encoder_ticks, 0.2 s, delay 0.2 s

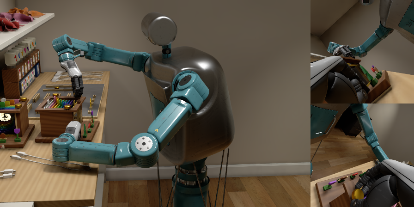R joints 113 44 -79 97 124 -79 -44, 486 -126 155, 0 0 -100, -18 98 0, 21, tips 15 29 125, 24 65 126, 6 65 126. L joints 66 30 -51 69 141 -81 -87, 512 66 28, -24 -73 -64, 20 60 -77, 0, tips 21 -44 81, 17 -50 125, 6 -44 75. Torso joints 177. Base. Camera 705 1598 638, -30 -91 -30, -95 31 1
3328,2548,1148,3155,3461,1153,1543,21,15,29,125,24,65,126,6,65,126,2798,2390,1468,2835,3648,1122,1055,0,21,-44,81,17,-50,125,6,-44,75,177,0,0,2048

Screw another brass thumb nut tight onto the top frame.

3402,2633,1080,3339,3259,1316,2022,17,15,32,124,24,63,125,6,62,125,2797,2389,1467,2832,3646,1120,1054,0,21,-44,81,17,-51,124,6,-44,75,177,0,0,2048
